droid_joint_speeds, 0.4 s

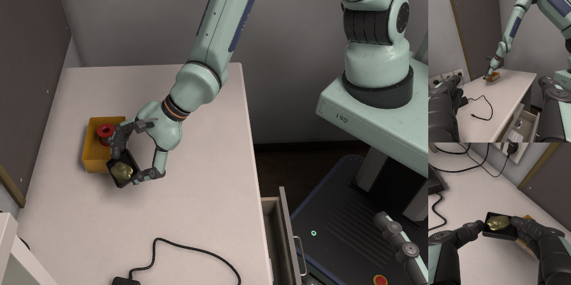R joints -3 31 -25 118 52 -21 32, 647 -465 132, 55 -34 -77, -21 -94 27, 60, tips 0 -43 176, 15 31 176, -15 48 178. L joints 13 47 5 94 31 95 -79, 589 35 284, -12 -99 -7, -99 13 -4, 152, tips 0 92 177, 15 -91 178, -15 -91 178. Torso joints 479. Camera 924 49 883, -47 -42 -78, -67 74 0

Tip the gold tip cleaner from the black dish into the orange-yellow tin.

[0.29, -0.10, -0.16, -0.35, -0.60, 1.11, -0.78, 0.71, 0.000, 0.000, 0.000, 0.000, 0.000, 0.000, 0.000, 0.000, 0.000, 0.00, 0.00, 0.00, 0.00, 0.00, 0.00, 0.00, 0.00, 0.000, 0.000, 0.000, 0.000, 0.000, 0.000, 0.000, 0.000, 0.000, 0.000]
